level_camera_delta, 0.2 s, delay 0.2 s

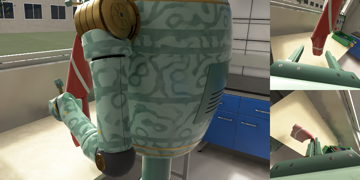R -244 80 1217, -36 83 44, -34 -55 76, 3. L -257 341 970, -22 31 93, 97 -1 23, 74. Base. Camera 684, 1 27 96, 100 -3 0

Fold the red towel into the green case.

R498500497493516498497 L505496502499496500497 B500500500
